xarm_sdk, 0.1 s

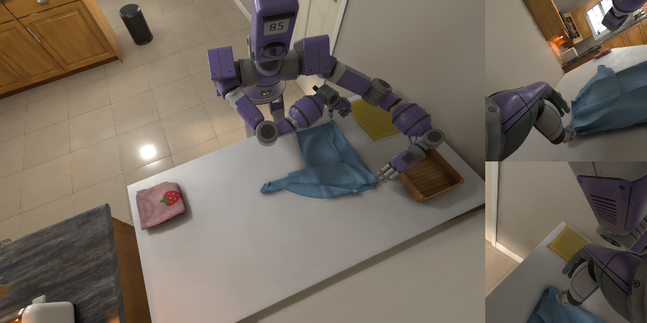R 196 316 880, 0 1 -100, -26 97 1, 35, tips 15 22 124, 21 72 126, 4 72 126, -12 73 122. L 528 411 859, 11 -41 -91, -47 78 -41, 34, tips 15 -22 124, 21 -71 125, 4 -71 125, -13 -72 122. Base. Camera 888 -149 1833, -47 -2 -88, 13 99 -9
right.set_servo_cartesian([195.6, 316.3, 879.6, 179.5, 0.1, -165.1])
right.set_gripper_position(314)
right.move_thumb(14.7, 21.5, 124.5)
right.move_index(20.7, 72.0, 125.7)
right.move_middle(4.3, 71.9, 125.7)
right.move_ring(-12.2, 72.6, 121.9)
left.set_servo_cartesian([528.2, 410.9, 859.0, -155.7, -6.0, -151.4])
left.set_gripper_position(299)
left.move_thumb(14.7, -22.5, 124.3)
left.move_index(21.1, -71.2, 125.4)
left.move_middle(3.8, -71.3, 125.3)
left.move_ring(-12.6, -71.8, 121.9)
base.move(0.0, 0.0, 0.0)

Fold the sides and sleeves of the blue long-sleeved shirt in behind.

right.set_servo_cartesian([198.7, 308.0, 893.7, 178.2, 0.2, -165.6])
right.set_gripper_position(348)
right.move_thumb(14.7, 20.1, 124.5)
right.move_index(20.7, 73.5, 125.7)
right.move_middle(4.3, 74.3, 125.7)
right.move_ring(-12.2, 74.1, 121.9)
left.set_servo_cartesian([526.9, 412.0, 872.9, -156.3, -5.9, -151.9])
left.set_gripper_position(329)
left.move_thumb(14.7, -21.1, 124.3)
left.move_index(21.1, -72.5, 125.4)
left.move_middle(3.8, -72.6, 125.3)
left.move_ring(-12.6, -73.9, 121.9)
